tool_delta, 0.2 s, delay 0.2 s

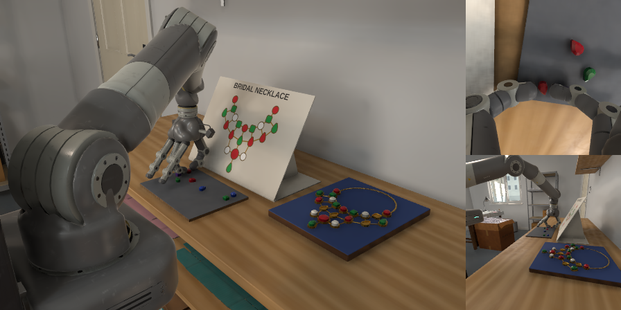R -153 508 1192, -5 100 -5, -66 -7 -74, 16, tips 0 -21 158, 30 125 157, 0 18 160, -30 124 157. Camera 1324, -1 36 93, 100 3 0

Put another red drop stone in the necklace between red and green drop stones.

R500500500500500500486t500507500i500500500m500491500r500500500
